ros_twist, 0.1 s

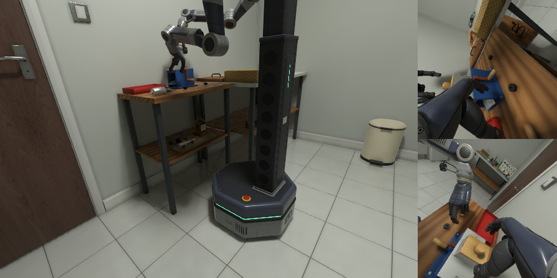R 585 -4 1054, 0 0 -100, 1 100 0, 78, tips 15 0 124, 24 93 125, 6 93 125, -10 40 66, -21 39 60. L 469 132 915, 49 9 -87, -16 99 1, 91, tips 15 5 124, 23 -99 126, 6 -102 125, -10 -40 66, -22 -39 60. Base. Camera -515 916 950, 64 -67 -37, -74 -67 -6

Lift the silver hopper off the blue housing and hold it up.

right_twist: {linear: {x: 0.008, y: 0.012, z: -0.126}, angular: {x: 0.00, y: 0.00, z: 0.00}}
right_gripper: {position: 0.068}
right_thumb: {thumb_x: 0.000, thumb_y: 0.011, thumb_z: 0.000}
right_index: {index_x: 0.000, index_y: -0.011, index_z: 0.000}
right_middle: {middle_x: 0.000, middle_y: -0.016, middle_z: 0.000}
right_ring: {ring_x: 0.000, ring_y: 0.000, ring_z: 0.000}
right_little: {little_x: 0.000, little_y: 0.000, little_z: 0.000}
left_twist: {linear: {x: 0.103, y: 0.071, z: 0.124}, angular: {x: -0.08, y: 0.62, z: -0.20}}
left_gripper: {position: 0.068}
left_thumb: {thumb_x: 0.001, thumb_y: -0.034, thumb_z: 0.001}
left_index: {index_x: -0.001, index_y: 0.041, index_z: 0.003}
left_middle: {middle_x: 0.000, middle_y: 0.035, middle_z: 0.000}
left_ring: {ring_x: 0.000, ring_y: 0.000, ring_z: 0.000}
left_little: {little_x: 0.000, little_y: 0.000, little_z: 0.000}
cmd_vel: {linear: {x: 0.000, y: 0.000}, angular: {z: 0.00}}
